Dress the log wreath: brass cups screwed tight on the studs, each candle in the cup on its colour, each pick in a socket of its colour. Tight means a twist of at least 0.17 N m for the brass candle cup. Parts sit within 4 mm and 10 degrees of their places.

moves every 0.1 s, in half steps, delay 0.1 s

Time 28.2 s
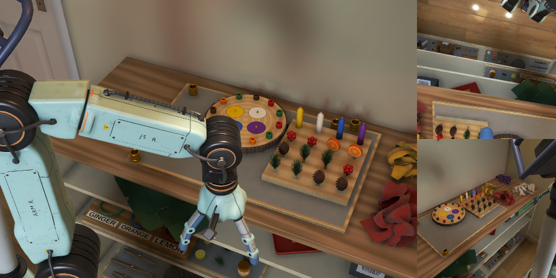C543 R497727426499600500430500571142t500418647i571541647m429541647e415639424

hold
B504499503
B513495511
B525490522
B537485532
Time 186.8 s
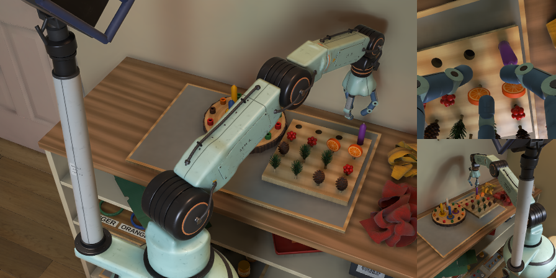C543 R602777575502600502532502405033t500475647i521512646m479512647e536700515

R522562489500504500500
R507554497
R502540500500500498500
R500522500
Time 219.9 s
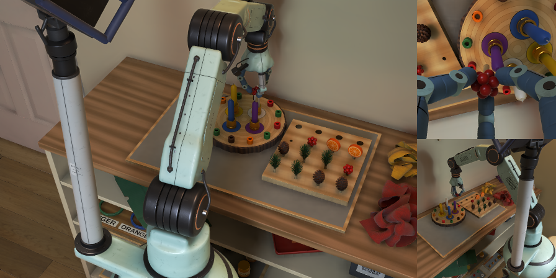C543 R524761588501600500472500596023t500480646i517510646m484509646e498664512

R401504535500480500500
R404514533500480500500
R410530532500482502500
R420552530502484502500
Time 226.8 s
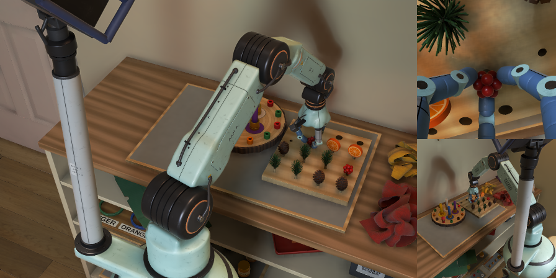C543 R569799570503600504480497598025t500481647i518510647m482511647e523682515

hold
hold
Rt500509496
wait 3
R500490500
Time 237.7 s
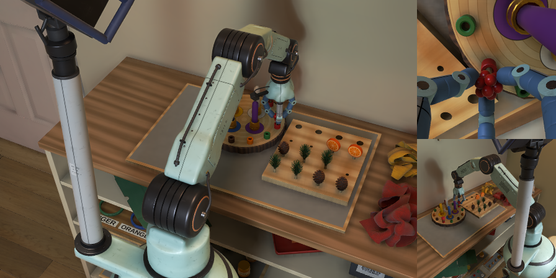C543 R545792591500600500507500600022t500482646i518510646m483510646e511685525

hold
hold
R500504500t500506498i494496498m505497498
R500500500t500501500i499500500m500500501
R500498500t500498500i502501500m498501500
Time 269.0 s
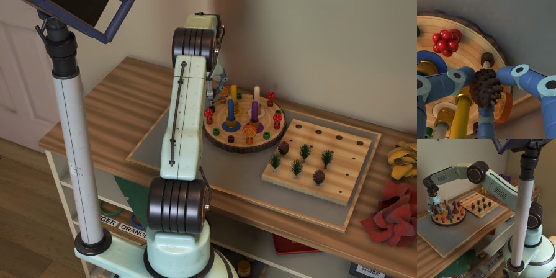C543 R492784615500600500504500600025t500478646i518510646m482510646e484688535

R505512505
R503516505
R502518502
R500518500
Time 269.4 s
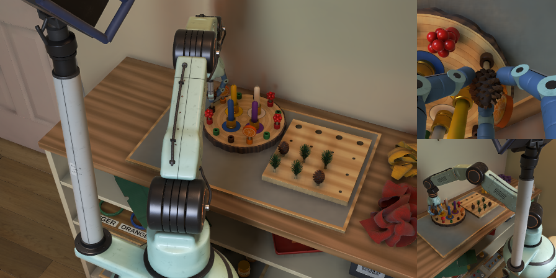C543 R493787615500600500504500600025t500478646i518510646m482509646e485690536

R500520498
R500522498
R500522500
hold
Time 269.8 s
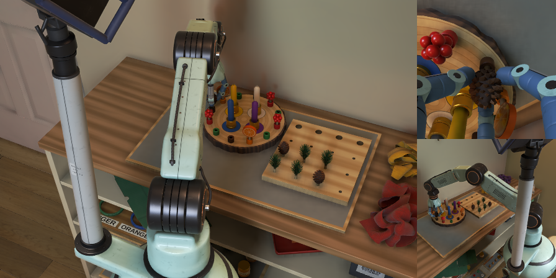C543 R493791615500600500504500600025t500478646i518510646m482509646e485691537

R500508500
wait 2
R500504500t500505498i495496498m506496498
R500500500t500500501i499500500m501500500
R500500500t500498500i502501500m498501500
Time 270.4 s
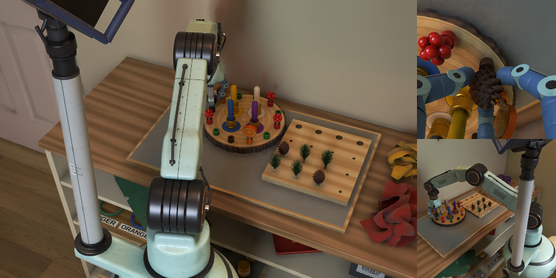C543 R493791615500600500504500600026t500478646i518510646m482510646e485692537

R500496500t500496500i503502500m497502500
R500476500t500494500i506504500m494504500
R502452500t500494500i506504500m494504500
R505428495t500497500
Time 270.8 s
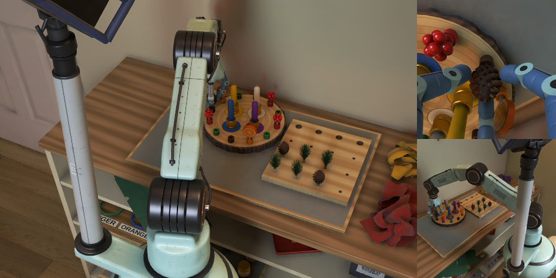C543 R493789615500600500504500600034t500474646i521512646m479512646e485691536

R512412488t500499500
R527416468500502500500
R545434448500506500500
R559462434498510500500
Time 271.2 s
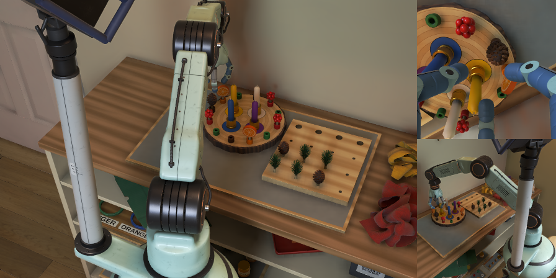C543 R496772612500600500504500600043t500471646i526515646m474515646e486680530

R567486426498512500500
R569506422498512500500
R567514424500512500500
R567518424500512500500
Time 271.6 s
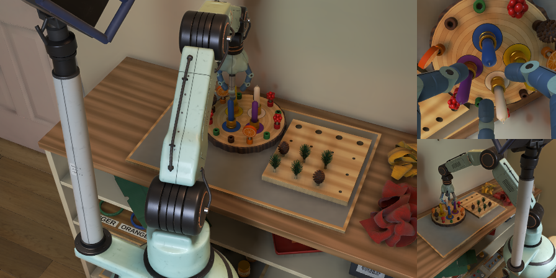C543 R512768594500600500514500599043t500471646i526515646m474515646e492668519

R567518424498514500500
R569518424498514500500
R569518424498514500500
R567520422498516500500
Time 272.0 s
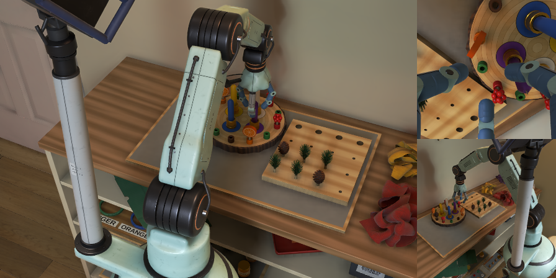C543 R526772577500600500524500597043t500471646i526515646m474515646e498662510

R567520422500518500500
R569518422500518500500
R569518422498518498500
R567518424498518498500
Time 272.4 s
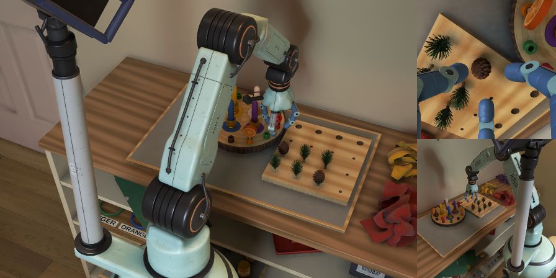C543 R539776562499600501535500594043t500471646i526515646m474515646e504659503

R567518424498518500500
R567520426500520500500
R567524426500520500500
R567528426498520500500
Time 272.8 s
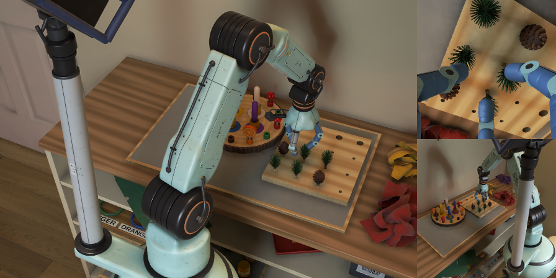C543 R556781543499600501550500587043t500471646i526515646m474515646e510659498

R562536431498518498500
R542548452498514498500
R520558475
R507552491
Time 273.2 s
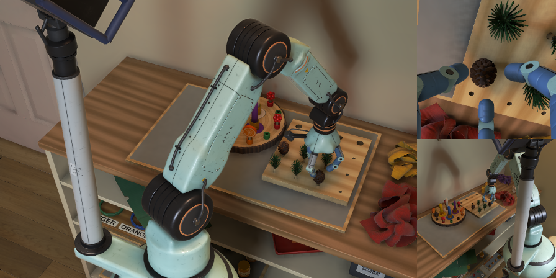C543 R567790530499600500560500580043t500471646i526515646m474515646e519662495

R502540498
R500522500500502500500
hold
hold
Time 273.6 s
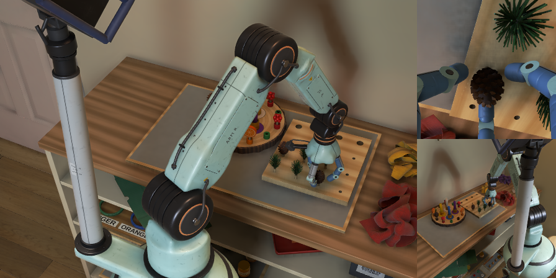C543 R568797529499600500560501580043t500471646i526515646m474515646e523667497

hold
Rt500504500i497498500m503498500
hold
Rt500504500m503498500
Rt500504500i497498500m503498500
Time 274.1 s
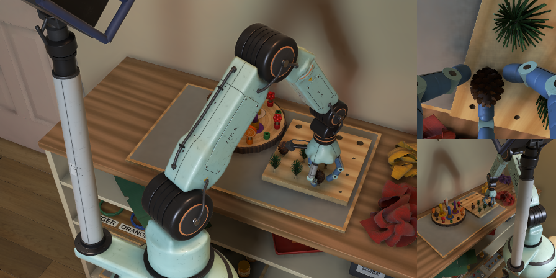C543 R568797529499600500560501580037t500474646i523513646m477513646e523667497

Rt500504501i497498501m503498501
Rt500504501i497498501m503498501
Rt500505500i496498500m504498500
Rt500506500i495497500m505498500
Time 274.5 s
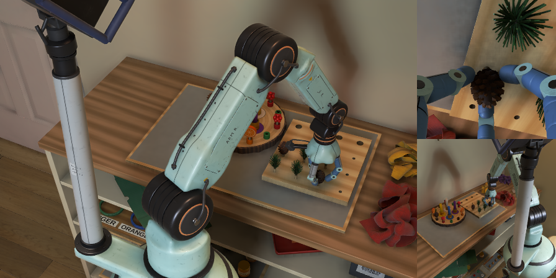C543 R568797529499600500560501580030t500478647i521512647m480511647e523667497

Rt500502499i499499499m501500499
Rt500505497i494496497m506496497
Rt500509495i488493494m511493494
Rt500512495i485491493m515491493
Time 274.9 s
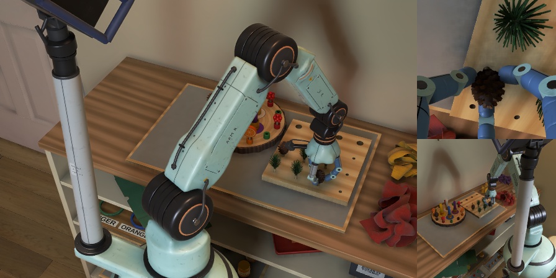C543 R567797529499600500560501580027t500480647i520511647m481511646e523667497

Rm514492493
hold
hold
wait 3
R500488500
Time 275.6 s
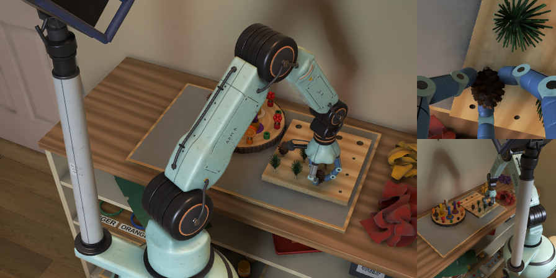C543 R567797529499600500560501580025t500481647i519511646m482510646e523667497

R500470500
R498448502
R493426507500498500500
R479416517500492500500
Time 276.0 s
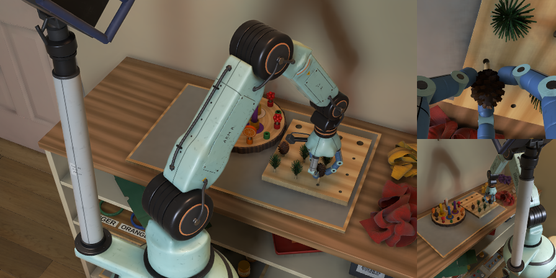C543 R567788530499600500560500580025t500481647i519511646m482510646e521663495

R458420532500488500500
R442434547500482500500
R428458557500478500500
R421478562500476500500
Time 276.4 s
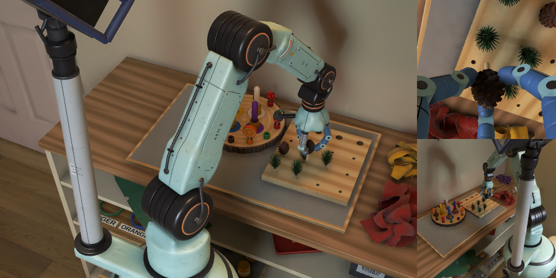C543 R559774536500600500553500585025t500481647i519511646m482510646e510655492

R417490564500474502500
R414498567500474502500
R417500566500476500500
R416500568502476500500m514494494
